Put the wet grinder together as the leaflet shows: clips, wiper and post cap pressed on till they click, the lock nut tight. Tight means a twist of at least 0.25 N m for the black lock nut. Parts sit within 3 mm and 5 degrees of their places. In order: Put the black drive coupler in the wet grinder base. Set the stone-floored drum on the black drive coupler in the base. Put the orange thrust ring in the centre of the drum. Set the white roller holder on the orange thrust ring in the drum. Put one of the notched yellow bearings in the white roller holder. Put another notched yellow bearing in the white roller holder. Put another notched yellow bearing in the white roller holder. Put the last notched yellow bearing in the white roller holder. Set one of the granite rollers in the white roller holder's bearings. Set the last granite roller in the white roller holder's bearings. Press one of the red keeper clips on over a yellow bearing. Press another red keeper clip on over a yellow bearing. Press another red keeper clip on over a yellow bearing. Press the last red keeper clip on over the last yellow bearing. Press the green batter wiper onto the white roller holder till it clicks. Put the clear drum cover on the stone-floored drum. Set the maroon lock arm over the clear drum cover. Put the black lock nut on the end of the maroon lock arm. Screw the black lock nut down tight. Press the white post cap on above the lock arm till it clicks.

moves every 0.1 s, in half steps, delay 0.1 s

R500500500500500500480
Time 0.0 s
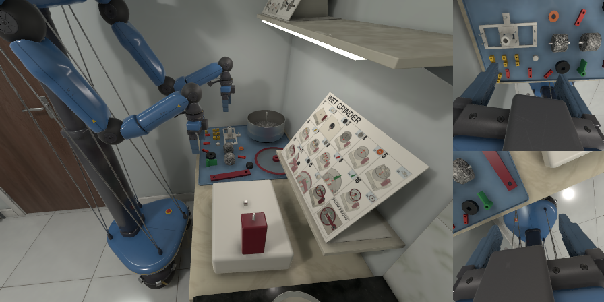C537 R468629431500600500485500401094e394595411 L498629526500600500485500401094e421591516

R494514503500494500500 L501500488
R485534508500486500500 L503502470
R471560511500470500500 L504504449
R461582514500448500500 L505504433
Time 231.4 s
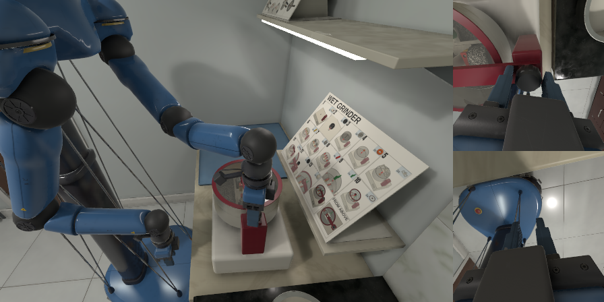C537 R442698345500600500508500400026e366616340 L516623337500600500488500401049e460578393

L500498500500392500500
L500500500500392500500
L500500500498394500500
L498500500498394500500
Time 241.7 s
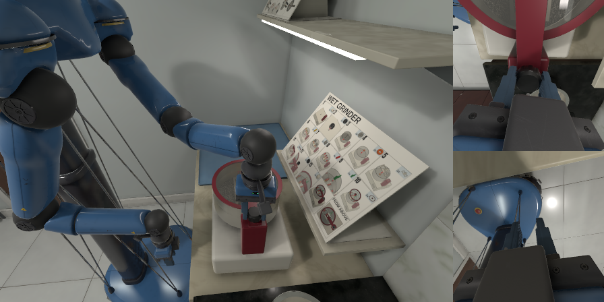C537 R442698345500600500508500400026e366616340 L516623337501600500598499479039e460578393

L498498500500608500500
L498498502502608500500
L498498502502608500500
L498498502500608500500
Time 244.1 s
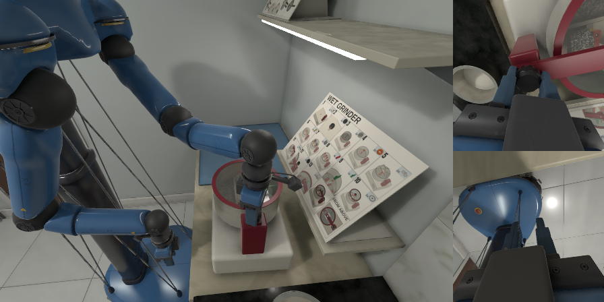C537 R442698345500600500508500400026e366616340 L516624337500600501545499589039e460578393

hold
L500498502500502500500
L500498502500500500500
hold
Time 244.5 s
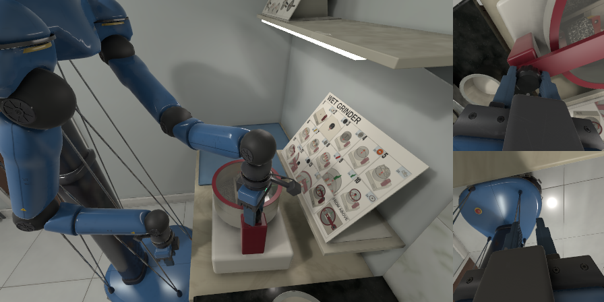C537 R442698345500600500508500400026e366616340 L516624337501600500553499585039e460578393

L500498502500498500510
L500498502500498500509
hold
hold
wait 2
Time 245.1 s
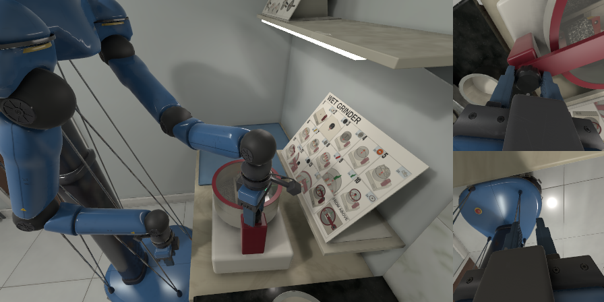C537 R442698345500600500508500400026e366616340 L516624337501600500553499585044e460578393

L500500500500476500500
L500500498500432500500
L500500498500402500500
L498500500500394500500
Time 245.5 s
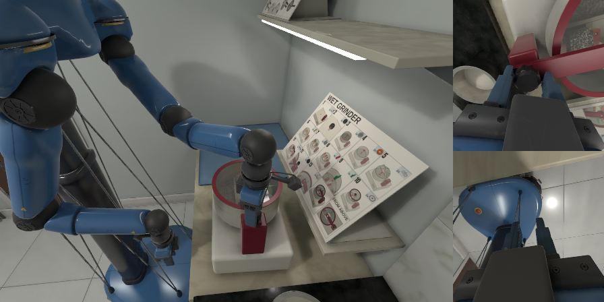C537 R442698345500600500508500400026e366616340 L516623338501600500530499595048e460578393

L498500502498392500500
L500500500498392500500
L500498500500392500500
L500498500500392500500
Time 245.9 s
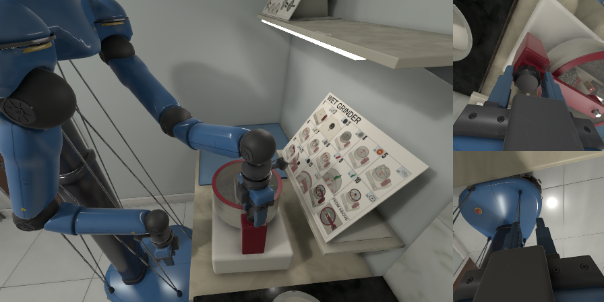C537 R442698345500600500508500400026e366616340 L516624338501600500450500587048e460578393

L500500500500392500500
L500500500500394502500
L500498500500392500500
L500500500500392500500
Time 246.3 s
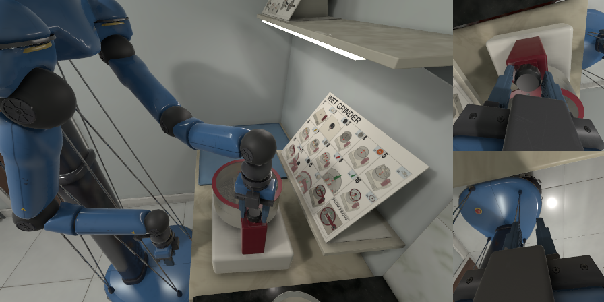C537 R442698345500600500508500400026e366616340 L516624337500600500405500531048e460578393

L498500500498394500500
L500500502498392500500
L500500502500392502500
L500498500500392502500
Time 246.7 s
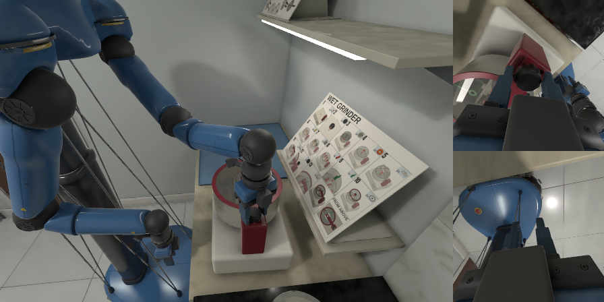C537 R442698345500600500508500400026e366616340 L516624338501600500419500442048e460579393

L500498498500394500500
L500500500500394500500
L500500500500392500500
L500500500500392500500
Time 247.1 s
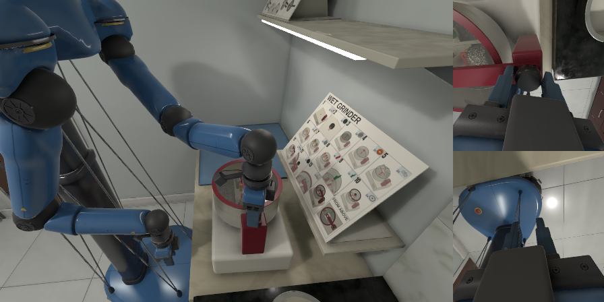C537 R442698345500600500508500400026e366616340 L516623337500600500488500401048e460578393

L500498500500392500500
L500500500498392500500
L500500500498394500500
L498500502500392500500
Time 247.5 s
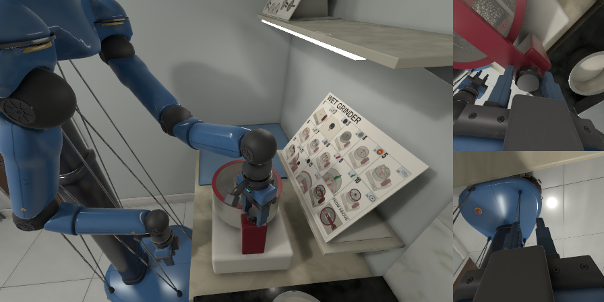C537 R442698345500600500508500400026e366616340 L516623337500600500566499425048e460578393

L500498500500392500500
L500500500500394500500
L500498500500392500500
L500500500500392500500
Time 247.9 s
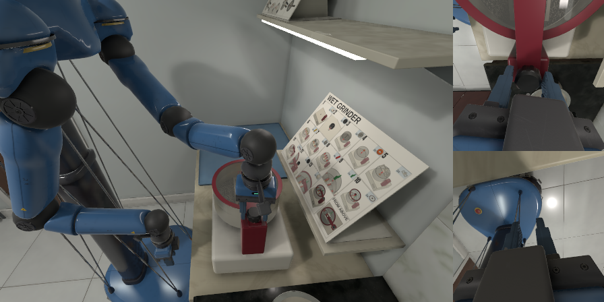C537 R442698345500600500508500400026e366616340 L516623337501600500599499487048e460578393

L500500500500418500500
L500500500500462500500
hold
hold
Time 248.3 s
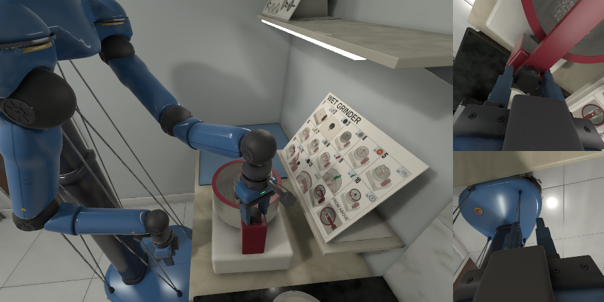C537 R442698345500600500508500400026e366616340 L516624337500600500584500554048e460578393

L498498502500500500460
L498498502500500500460
L500500500500500500460
hold
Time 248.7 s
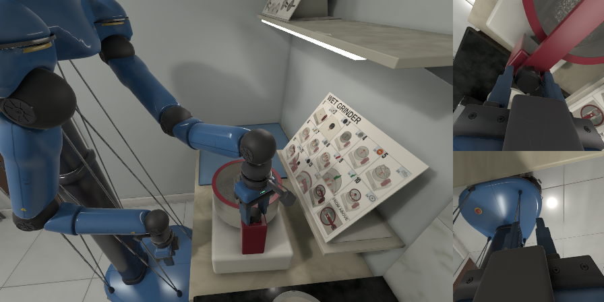C537 R442698345500600500508500400026e366616340 L516623338500600500584499554048e460578393

L500500500500500500463
hold
L500500500500508500500
L500500500500546500500
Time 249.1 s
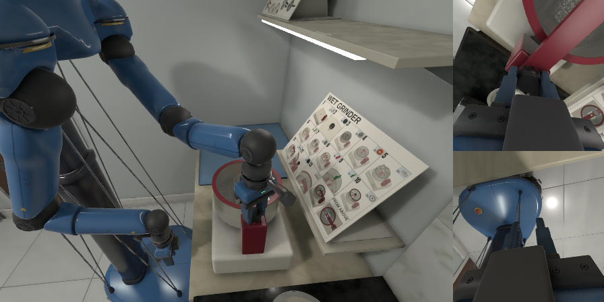C537 R442698345500600500508500400026e366616340 L516623338500600500585500553037e460578393

L500500500500584500500
L500500500500600500500
L500500500500604500500
L500500500500604500500
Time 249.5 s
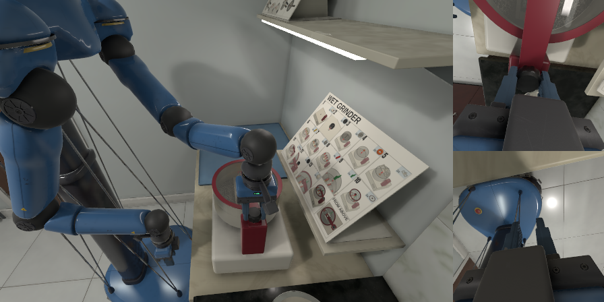C537 R442698345500600500508500400026e366616340 L516624338500600500600500493037e460578393

L498500500500602500500
L498500500500604500500
L498500500500604500500
L498500500500604500500
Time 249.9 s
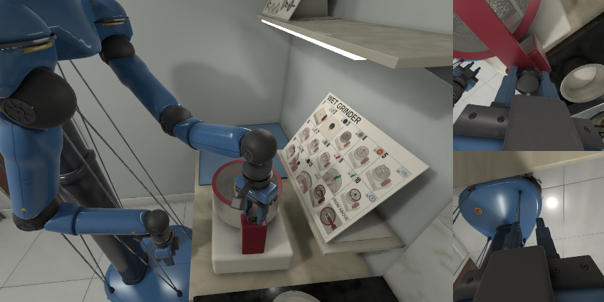C537 R443698345500600500508500400026e366616340 L516624338500600500564500423037e460578393

L496500500500604500500
L496500502500604500500
L496500502500604500500
L496500502500604500500
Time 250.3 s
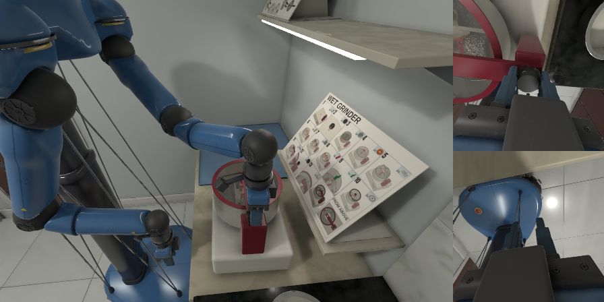C537 R443698345500600500508500400026e366616340 L516624337500600500500500400037e460578393

L496500502500604500500
L496500504500604500500
L496500504500604498500
L498500504500602498500
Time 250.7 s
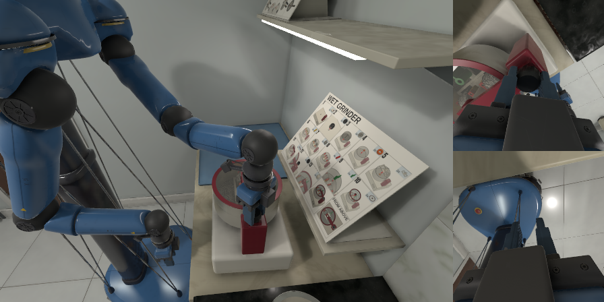C537 R443698345500600500508500400026e366616340 L516624337500600500428500431037e460577393

L498500504500602500500
L498500504500604498500
L498500504500604498500
L500500504500604498500
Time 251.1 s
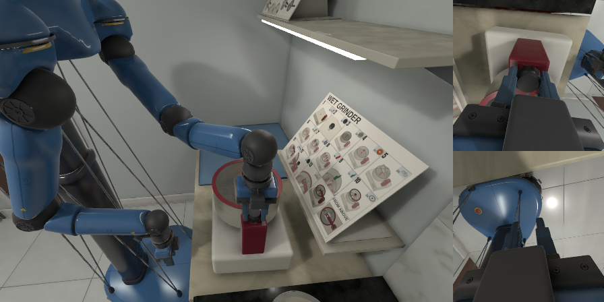C537 R442698345500600500508500400026e366616340 L516624337500600500401500514037e460577393

L500500504500604498500
L500500504500604498500
L502500504500596498500
L502500504500558498500
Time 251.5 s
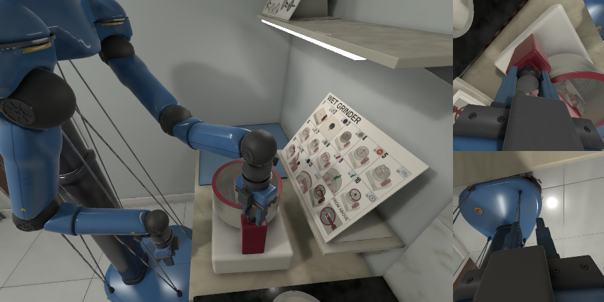C537 R442698345500600500508500400026e366616340 L516624337500600500433500574037e460577393

L502500504500520498500
hold
L502500504500506500500
hold
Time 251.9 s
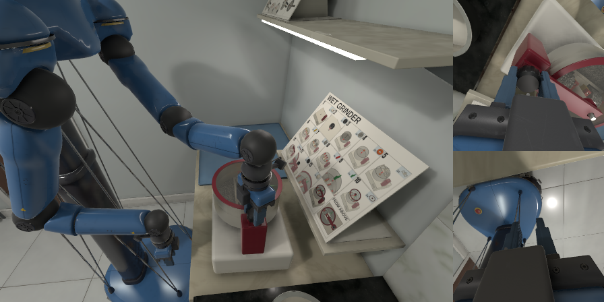C537 R442698345500600500508500400026e366616340 L516624337500600500453500588037e460578393

hold
L502500504500504500511
hold
hold
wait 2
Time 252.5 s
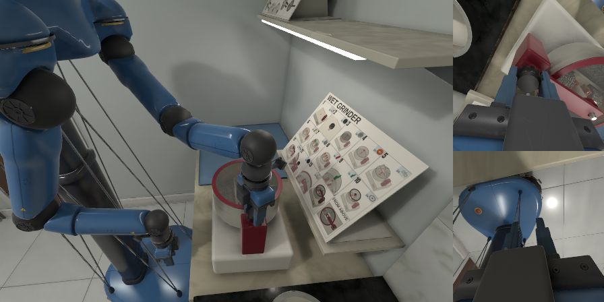C537 R442698345500600500508500400026e366616340 L516624337500600500454500589037e460578393

hold
hold
hold
L502478502493500493500
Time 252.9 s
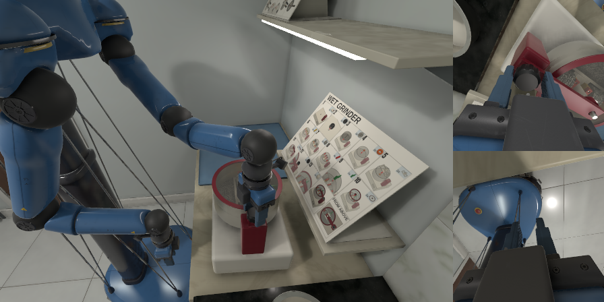C537 R443698346500600500508500400026e366616340 L516624338500600500455500589048e460578393

L503460506486498486500
L503464512479498477500
L504472515472498468500
L507476525470496468500
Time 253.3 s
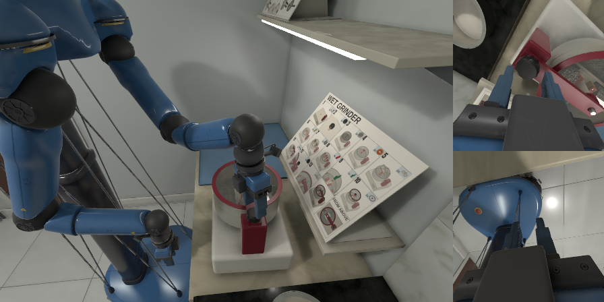C537 R442698345500600500508500400026e366616340 L517617339514598487455518588048e457587397

L513476544477492477500
L522482567484488486500
L529492592491482495500
L529498610496476504500
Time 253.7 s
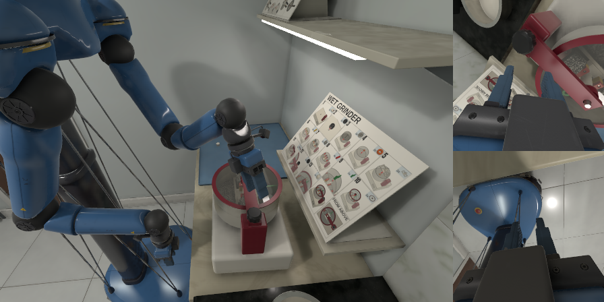C537 R442698345500600500508500400026e366616340 L520612349530592473455538581048e451601408

L526502618495472507500
L522506619493468507500
L518514621491464507500
L512522620491462509500
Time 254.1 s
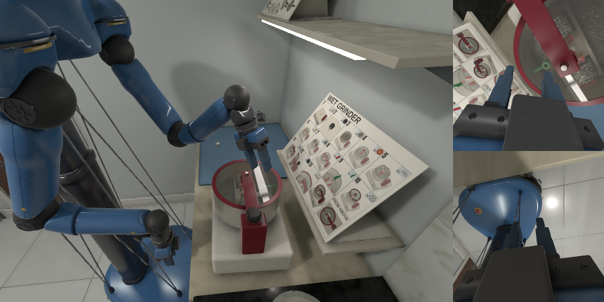C537 R443698345500600500508500400026e366616340 L526613378532591475435540565048e452607421

L506528618489458509500
L504532615485456508500
L500534615483454508500
L496538614481450506500
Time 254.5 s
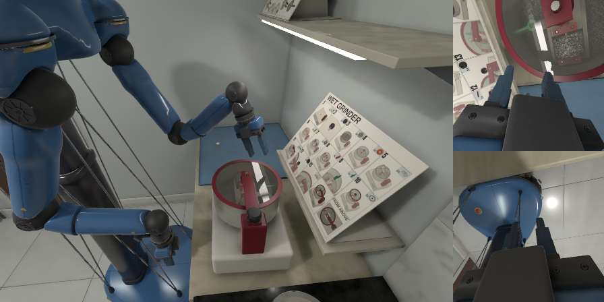C537 R442698345500600500508500400026e366616340 L527620404534591476416541535048e448614435

L491544612481448506500
L487548609479448506500
L485550607478446501500
L482552605478444499500
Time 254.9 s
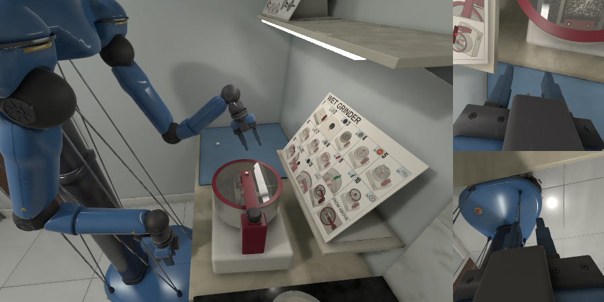C537 R442698345500600500508500400026e366616340 L525630429540589476408539492048e437621447

L478552604476442499500
L474552604476442497500
L469552605476440495500
L467552605477438493500
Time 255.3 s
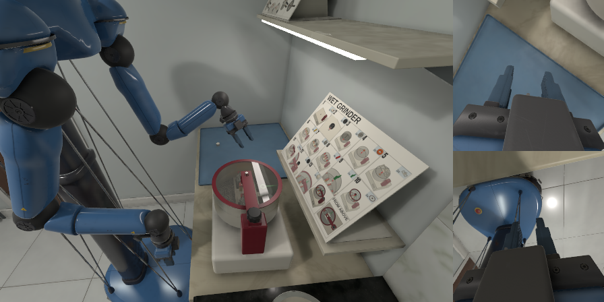C537 R442698345500600500508500400026e366616340 L521640450550584480420535451048e421626453

L464552602479438491500
L460552602481438490500
L455552603481440490500
L452552603482440496500
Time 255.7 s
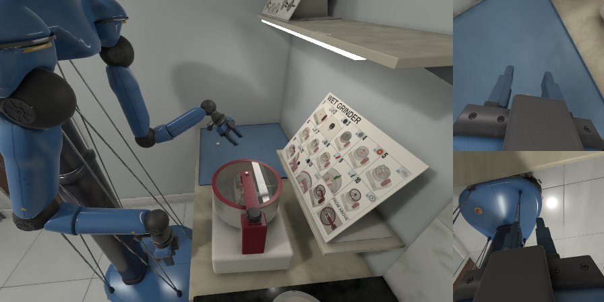C537 R442698345500600500508500400026e366616340 L511653476563577494460526412048e404628451

L448554601481440510500
L442554600477442523500
L438554599476444533500
L436554595478450532500
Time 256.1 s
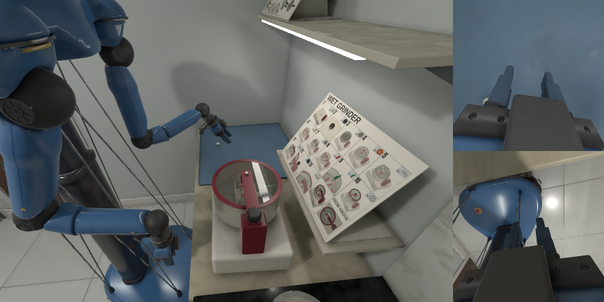C537 R442698345500600500508500400026e366616340 L499665499554584508502508400048e401628449

L437550587485458520500
L441542574493466509500
L451532555498476504500
L467522536502488502500
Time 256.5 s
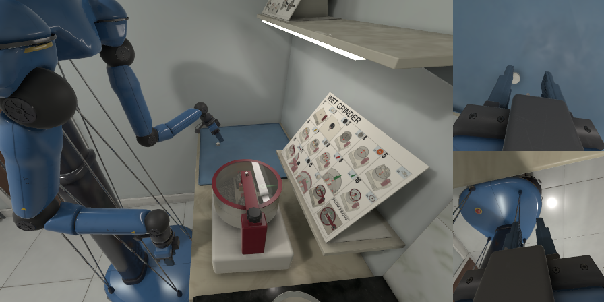C537 R443698346500600500508500400026e366616340 L485676516541591512532499405048e405628453

L486510516502496500500
L498502504
hold
hold
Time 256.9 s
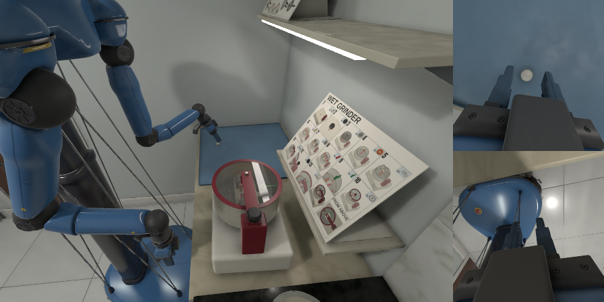C537 R442698345500600500508500400026e366616340 L482678520540590514535499406048e404628453

L500520500502500502490
L498542498
L498546498
R500500500 L500536498
